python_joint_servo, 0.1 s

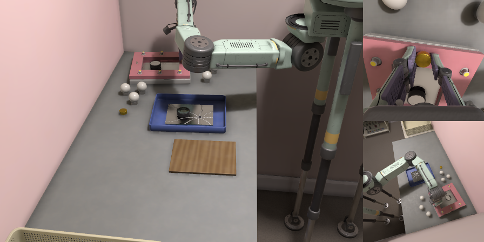R joints -26 94 80 106 -97 -99 84, 654 -221 62, 0 0 -100, -26 96 0, 26. Torso joints 582. Base. Camera 433 1373 860, 12 -81 -57, -99 -14 -2
arm.servo_j([-0.446, 1.637, 1.397, 1.847, -1.686, -1.724, 1.460])
arm.gripper.move(0.026)
torso.move(0.582)
base.move(0.000, 0.000, 0.000)

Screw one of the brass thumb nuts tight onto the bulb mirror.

arm.servo_j([-0.444, 1.632, 1.388, 1.843, -1.681, -1.735, 1.932])
arm.gripper.move(0.023)
torso.move(0.580)
